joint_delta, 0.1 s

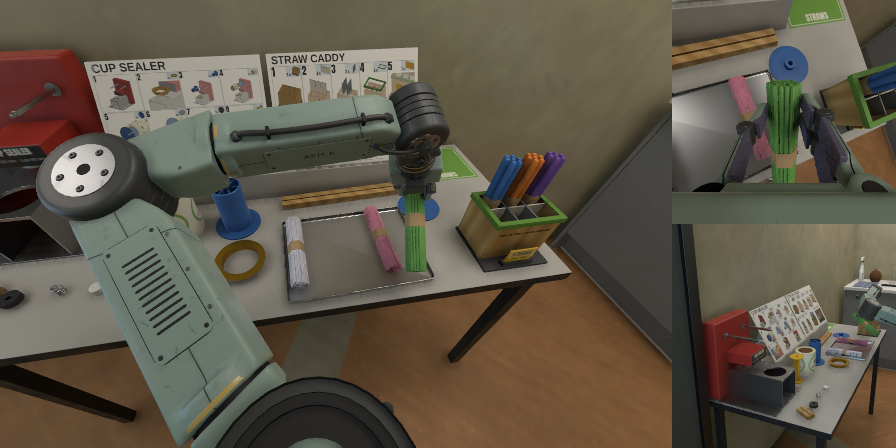R joints -39 108 73 125 -88 -72 104, 655 -258 190, 44 -34 -83, -33 -92 21, 40. Torso joints 569. Base. Camera 236 -14 550, 69 -12 -72, -17 -98 0

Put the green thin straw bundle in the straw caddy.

R532488474544587511455498 T501 B500500500
